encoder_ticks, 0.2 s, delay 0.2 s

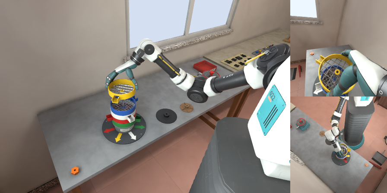R joints 34 24 97 50 -91 12, 561 -263 274, -6 42 -91, 99 16 0, 96, tips 16 -23 117, 21 118 117, 5 117 120, -12 114 118, -28 108 99. Torso joints 435. Base. Camera 316 398 790, 15 -76 -63, -97 -22 3
2429,2326,3150,2613,1010,2180,96,16,-23,117,21,118,117,5,117,120,-12,114,118,-28,108,99,435,0,0,2048

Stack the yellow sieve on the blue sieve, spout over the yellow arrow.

2420,2324,3143,2611,1020,2163,96,12,-18,119,19,107,121,6,108,122,-11,106,121,-28,108,99,435,0,0,2048
